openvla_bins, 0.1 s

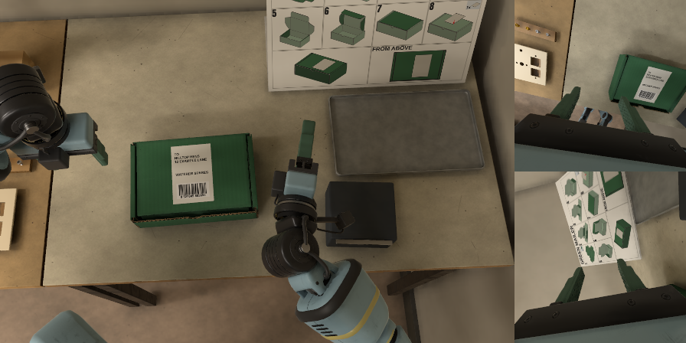R 85 -58 884, 16 -89 43, -1 43 90, 60. L -293 -19 834, 2 33 94, 100 -9 1, 70. Base. Camera 978, -1 -33 -94

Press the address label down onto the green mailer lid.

done
